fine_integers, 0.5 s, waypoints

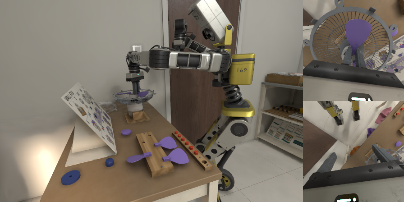R 275 48 343, 0 0 -100, 0 100 0, 110. L 503 232 176, -1 0 -100, 21 98 0, 13. Base. Camera 54 1016 371, 39 -88 -28, -92 -39 -6
27514,4825,34282,5,31415,11,11000,50341,23166,17589,-3373,-31181,51,1301,0,0,0

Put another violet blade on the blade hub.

27520,4833,34278,3,31416,9,11000,50341,23167,17488,-3373,-31176,54,2801,-1,1,1
